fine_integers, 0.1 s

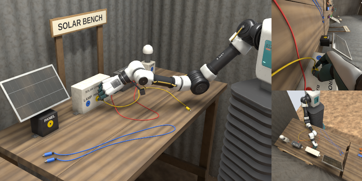R 639 -464 904, 35 -65 -68, 88 47 0, 0, tips 17 39 124, 16 59 126, 7 45 62, -10 43 56, -22 42 51. Base. Camera 1097 806 1539, -41 -82 -40, -90 45 2
63919,-46436,90361,12193,20389,-5332,0,1725,3850,12406,1604,5922,12552,675,4469,6238,-1029,4303,5585,-2212,4176,5097,0,0,0

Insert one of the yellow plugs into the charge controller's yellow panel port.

64144,-47132,90270,12597,20147,-5677,0,1870,6773,11035,2222,2917,11060,661,4464,6292,-1037,4313,5542,-2148,4093,5155,4,-7,-2
